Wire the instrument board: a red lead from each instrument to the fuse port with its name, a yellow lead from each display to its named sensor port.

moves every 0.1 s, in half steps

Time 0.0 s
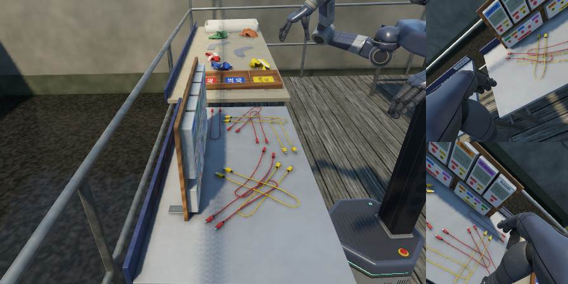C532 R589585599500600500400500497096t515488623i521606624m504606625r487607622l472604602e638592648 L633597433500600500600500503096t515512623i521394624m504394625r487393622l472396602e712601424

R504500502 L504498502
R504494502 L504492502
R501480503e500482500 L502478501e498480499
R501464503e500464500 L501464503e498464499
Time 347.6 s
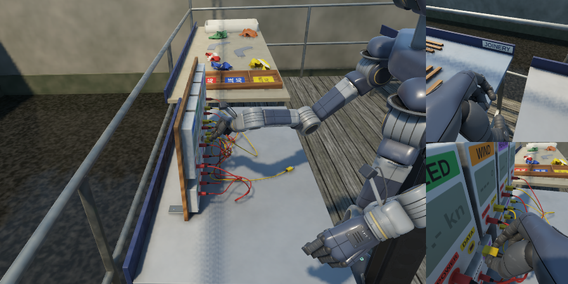C532 R492653501436577508502492600005t518532624i516558626m506545563r490543556l478542551e586645511 L551645363461579548580503560015t517474606i517432608m507456574r490460566l478461560e600668397

R480498502t500513496
R488498502
R491498501
R495498502
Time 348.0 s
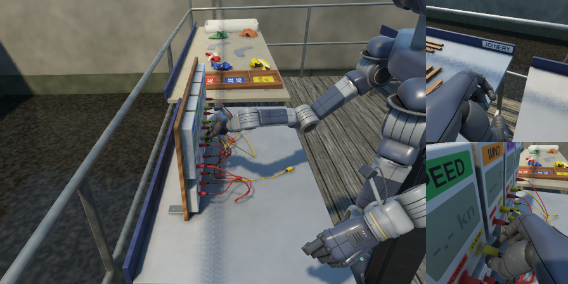C532 R489654501437577508501491600005t518532624i516559626m506545563r490543556l478542551e584642510 L551645363461579548580503560015t517474606i517432608m507456574r490460566l478461560e600668397

hold
Rt501515496i503482494
Rt501518494i503480492
Rt502520493i504478491
Rt502523492i505475490
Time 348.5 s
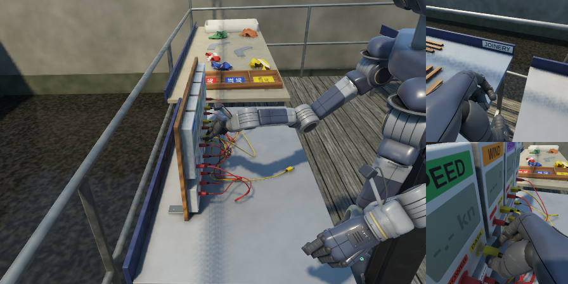C532 R489653502437577508501491600004t517532624i516558626m506545563r490543556l478542551e584642510 L551645363461579548580503560015t517474606i517432608m507456574r490460566l478461560e600668397

R498500499497500503500t503534485i507465482
R496500500491500507500t504540479i509460475e499500508
R492500499491500507500t505540478i510458474
R490500498494500504500t505540479
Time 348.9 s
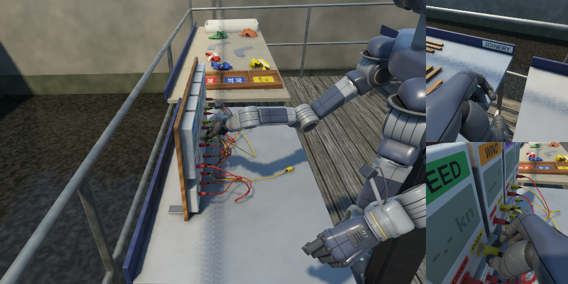C532 R488654501435575505502495600003t517534624i515559626m506545563r490543556l478542551e584642511 L551645363461579548580503560015t517474606i517432608m507456574r490460566l478461560e600668397

R486500496
R484500497
R485498496
R485498496t506537480i510456473
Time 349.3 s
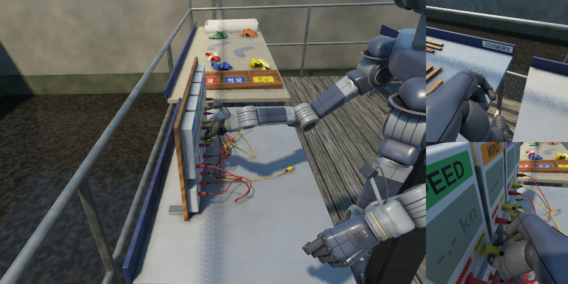C532 R487654501435575505503496600002t515536624i515561627m506545563r490543556l478542551e583641510 L551644363461579548580503560015t517474606i517432608m507456574r490460566l478461560e600668397

R482500497
R478500495
R476500494t506536480
R476500494
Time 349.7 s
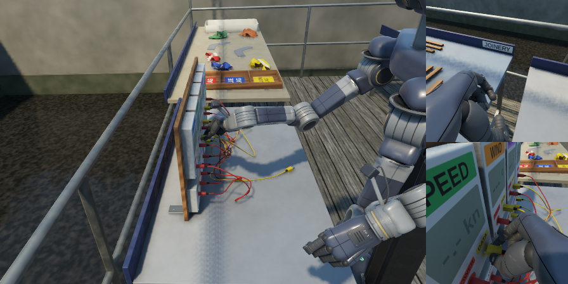C532 R486653501435576505503496600000t512538622i515563627m506545563r490543556l478542551e582639509 L552644364461579548580504560015t517474606i517432608m507456574r490460566l478461560e600668397

R478502495
hold
R481502498
hold
Rt510531484i510453475
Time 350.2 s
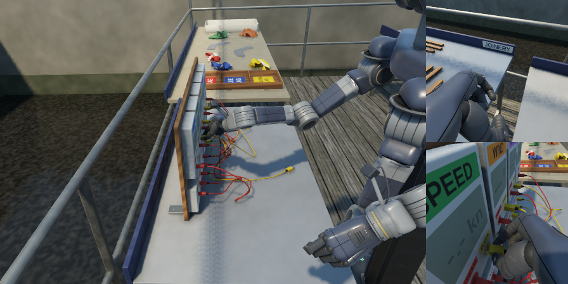C532 R485653501435576505503496600000t509540621i515564627m506545563r490543556l478542551e581638508 L552644363461579548580504560015t517474606i517432608m507456574r490460566l478461560e600668397

R487502499t505516494i504475492
R498500499t501500500i500499500
R502500501t500499500i500502500
Rt500497500i500502500
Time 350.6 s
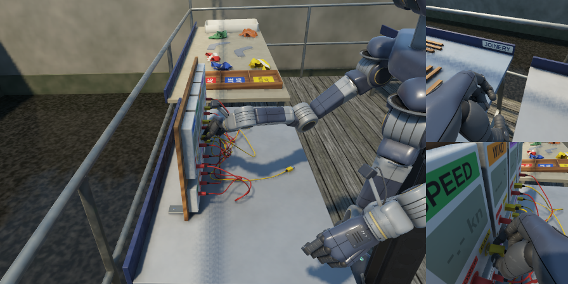C532 R485653500434575504502496600003t509538622i514567628m506545563r490543556l478542551e582640509 L551645363461579548580503560015t517474606i517432608m507456574r490460566l478461560e600668397

R510500502t500497500i500502499
R524498504500500504500t502490501i500506498m500499503r500499502l500499502
R533500505500502504500t504491502i500503498m500500504r500499504l501497503
R532502507498504504500t504492502i500500499m500497506r500497505l501498505
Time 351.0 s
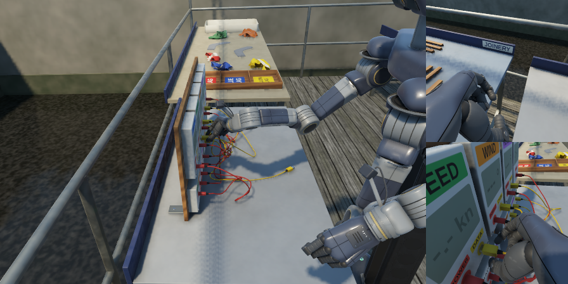C532 R490653501433574505503496600014t512529623i515571626m506544566r490541559l479540553e585643511 L551645363461579548580503560015t517474606i517432608m507456574r490460566l478461560e600668397

R522502505t503496502m500499507r500499506l500499503
Rt502498501i500497500m500500503l500500502
R504500502m500500502r500501503l500500502
Rm500500502r500500502
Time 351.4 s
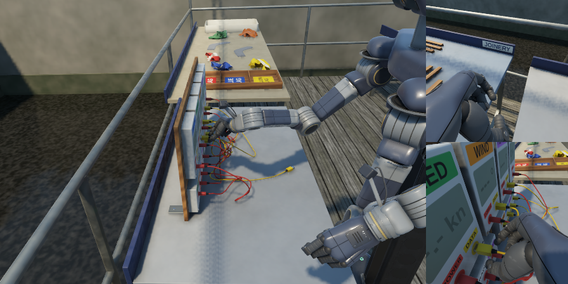C532 R491654501432573505504497600014t514526624i515569626m507543571r490541564l478539557e586645511 L551645363461579548580503560015t517474606i517432608m507456574r490460566l478461560e600668397

Rr500500502l500500502
Rm500500502
Rm500501502l501500502
R503498503
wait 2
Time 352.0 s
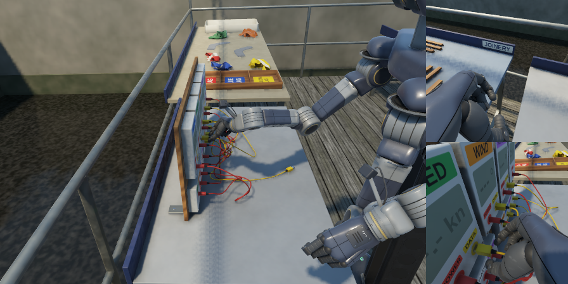C532 R491654501432573505504497600015t514526624i515568626m507543574r490541566l479539560e586645512 L551645363461579548580503560015t517474606i517432608m507456574r490460566l478461560e600668397

Rt500501500i500498500
R503500503t501505500i501494500
R503502503502500501500
Rt500505500i500494500
Rt500504500i500494500
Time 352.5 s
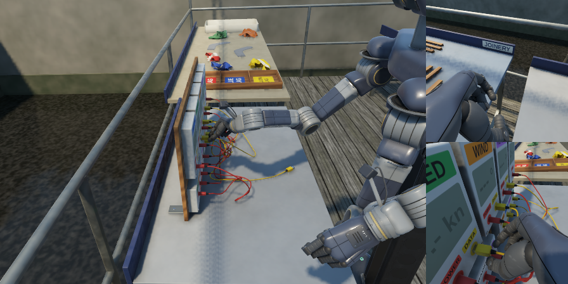C532 R491654502432573505504496600007t515531624i516562626m507543574r490541566l479539560e587645512 L551645363461579548580503560015t517474606i517432608m507456574r490460566l478461560e600668397

Rt500504500i501494500
Rt500504500i501494500
Rt500501499i500497499
Rt501505498i501493497m500500499r500500499l500500499
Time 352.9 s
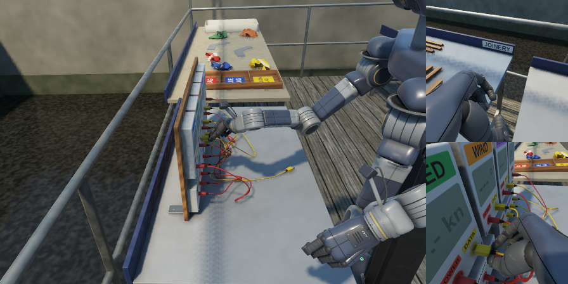C532 R492654502432573506504496600002t515534625i516558626m507543574r490541566l479539560e587645512 L551645363461579548580503560015t517474606i517432608m507456574r490460566l478461560e600668397

Rt501507498i501492497m500500497r500500497l500500498
Rl500500497
R500498500t501506498i501493498m500500497r500500497
R496496498494506498500t501507498i501492497m500500497r500500497l500500498
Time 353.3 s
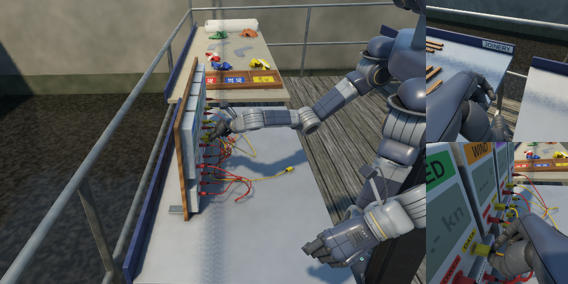C532 R492654502432573506504496600000t515536624i516555625m507544571r490541563l479539557e587645512 L551645363461579548580503560015t517474606i517432608m507456574r490460566l478461560e600668397

R490494498492510494500t501508498i501491497l500501498
R486492496t502509497i502490496m500500498r500501498
R485494496t503510497i502489496m500500498l500501499
R481498498497500501500t503511496i502487495r500501499l500500499
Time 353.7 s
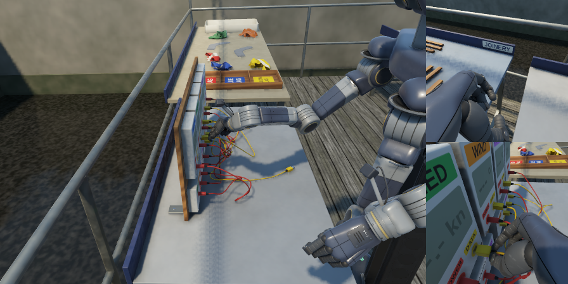C532 R491653501435576507509499600000t513538623i516556625m507544568r490541560l478540555e584642509 L551644363461579548580503560015t517474606i517432608m507456574r490460566l478461560e600668397

R477498499t503512496i502485494m500500498r499501499
R474496495
R472498494t504513495i503483493m500501498r500500498l500501499
hold
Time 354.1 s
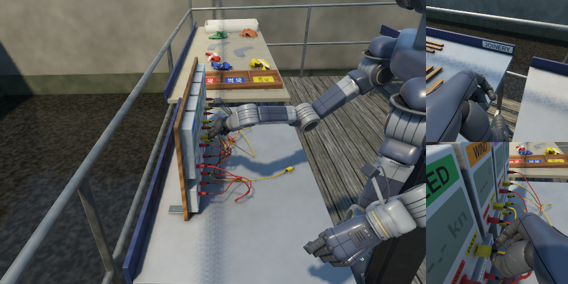C532 R491653502436576507511500599000t512539622i516556625m507544566r490542559l478540554e583640508 L552644364461579548580504560015t517474606i517432608m507456574r490460566l478461560e600668397

Rt505514495i504480492r500500498l501501498
Rt505515494i504479491m500500499
hold
R476500496500496504500t505517493i504477490m500500498r500501499l500500499
R487502494498500510500
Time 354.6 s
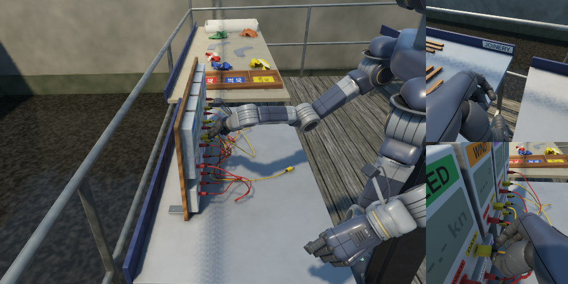C532 R491653502435576507511500599000t512540622i516556625m507545564r490542557l478541552e583640508 L552644363461579548580504560015t517474606i517432608m507456574r490460566l478461560e600668397

R498504495496506514500
R495502496496504509500
R487498494498500506500
R483496495
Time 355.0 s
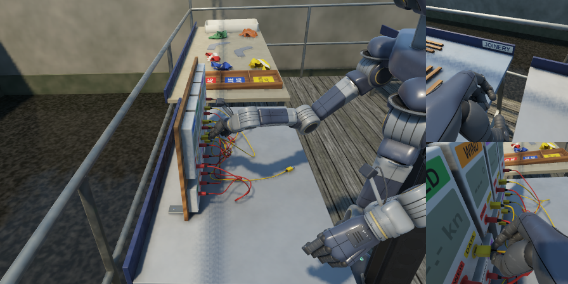C532 R491654502432573509515503599000t513540622i517556625m507545563r490543557l478541551e584642508 L551644363461579548580503560015t517474606i517432608m507456574r490460566l478461560e599668397

R479496493
R475496493
R473496493
R470496494
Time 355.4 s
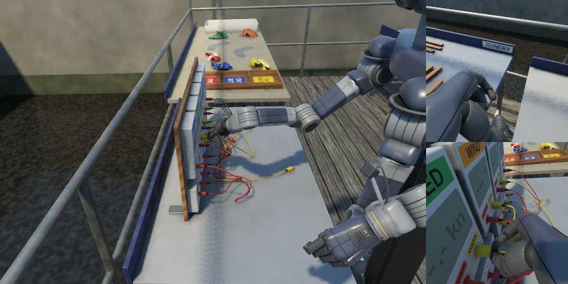C532 R490653501432573509516503599000t512540622i517556625m507545563r490543557l478541551e583640507 L552644364461579548580504560015t517474606i517432608m507456574r490460566l478461560e600668397

R467494495
hold
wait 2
Lt501500501i500499502
Lt501506509i498492511
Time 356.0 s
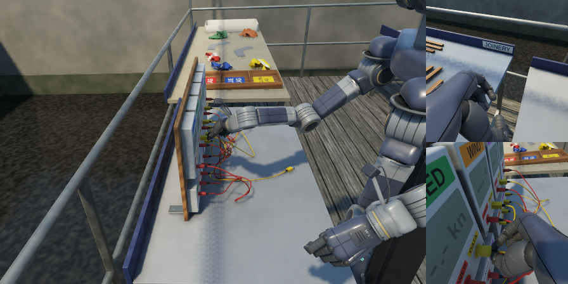C532 R490653501433573509516503599000t512541622i516556625m507545563r490543557l478541551e582640507 L552644364461579548580504560015t517474606i517432608m507456574r490460566l478461560e600668397

Lt500519517i497478517
Lt499531515i498470512
Lt500531507i500476504
Lt498519500i501485499
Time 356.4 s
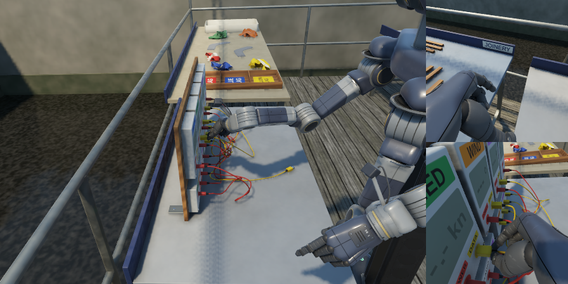C532 R490653501433573509516503599000t512541622i516556625m507545563r490543557l478541551e582640507 L552644363461579548580504560061t517504624i514401625m507456574r490460566l478461560e600668397

hold
Lt498502499
hold
R479496498t505514495i503480492 L491506507500504500500t500487502i500508502
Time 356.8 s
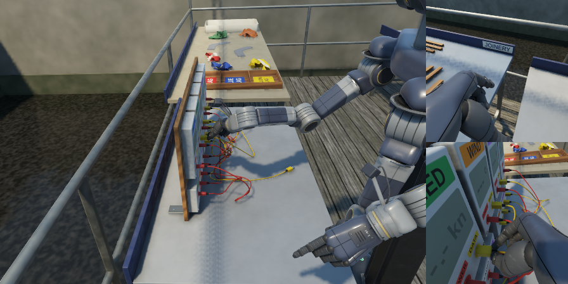C532 R490653501433573509516503599000t512541622i516556625m507545563r490543557l478541551e582640507 L552644363461579548580504560072t515512623i515394624m507456574r490460566l478461560e600668397

R493498501t504503499i501492496m499500503r500499502l500500502 L485512520500512500500t500483502i500512502
R499496502t502491501i498506499m499500506r500498507l501498507 L479518534500520500500t500485501i500512501
R497492501t500487502i497511500m500498509r500498505l500499505 L476522546502528501500t500490500i500511500
R504482502t502486502i498512501m500499507l500499503 L478524556502534501500t500489500i500511500
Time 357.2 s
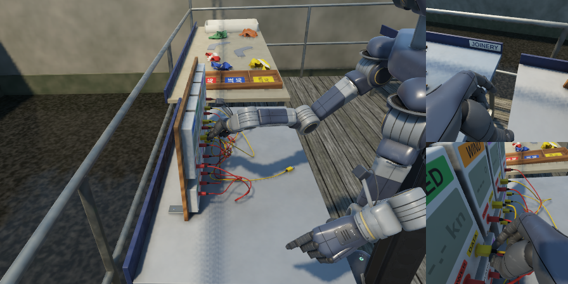C532 R490653501431572508514503599004t514534623i516561624m506544569r490541562l479540557e584642508 L548648370468578553588503548046t515494625i515409626m507456574r490460566l478461560e601669400

R514462502t501490501i498510501m500499504r500500502l500500502 L478524562502536501500t500487500i500511500
R540450502t501497500i499503500m500500502 L476524570502536501500t500489500i500511500
R568448503i500499500r500500502e511516520 L473526578502536501500t500491500i500511500
R581460524501496498500t500501500r500500502l500500501 L468526584502536501500t500496500i500508500
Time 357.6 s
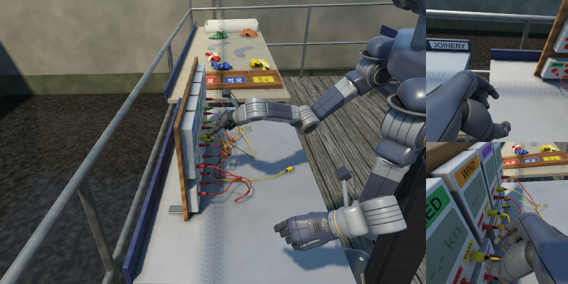C532 R498644501431572507514503599016t515525624i515569625m506543574r490541564l478540558e585644510 L542654386484577561598503522025t515480625i515424626m507456574r490460566l478461560e604670405

R578478557502488496500 L465524592500536500500t501489498i501513498m500500499r500500499l501500499
R563494586502484496500 L466524599499534502500t500498500i500504500m499500500r500499500l501500500
R548500601502482496500l501499501 L467524601501532503500t501488497i501513497m500500499r500500499l500500499
R535502606502482496500 L474522602502530501500t503472490i504527490m500500497r500500497l500500498
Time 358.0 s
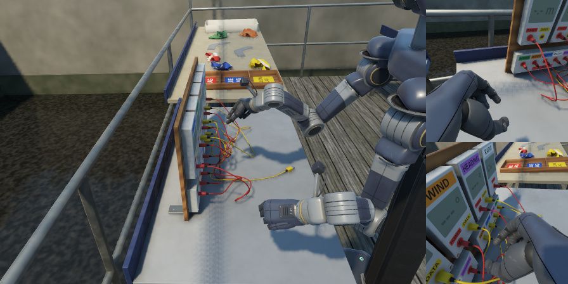C532 R511641517432573500503502600015t515526624i515568625m506543574r490541566l478539559e595654523 L535660407500577564600503495013t515473624i516434625m506456574r490460566l479461560e607671408

R525502609503484497500e551528554 L481520601502530501500t499502501i499497501m500500501r500500501l500499500
R519502608503486499500e546520550 L486520603502528501500t499512503l500500501
R513502608501486498500 L492520605502528501500r500500502
R515502608501486498500 L501518605502526501500
